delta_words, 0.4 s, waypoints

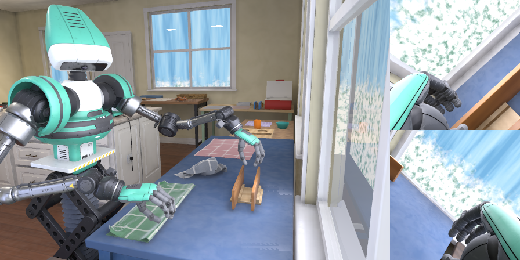R -100 398 749, 51 86 1, 86 -51 0, 27, tips 15 27 124, 21 68 125, 4 70 125, -13 71 122, -27 73 109. L 211 365 1104, 4 100 -3, -89 5 46, 27, tips 15 -27 124, 21 -68 125, 4 -70 125, -13 -71 121, -28 -73 109. Base. Camera 1329, -1 20 98, 100 3 0

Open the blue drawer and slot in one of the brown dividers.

R right 30 down 11 near 22 tipnear 2 cw 15 tipright 15 open 5t499497501i500502500m500501500r500500500l500501500 L right 25 down 27 near 9 ccw 1 tipright 1 open 5t499503501i500498500m500500500r500500500l500499500 B500500500
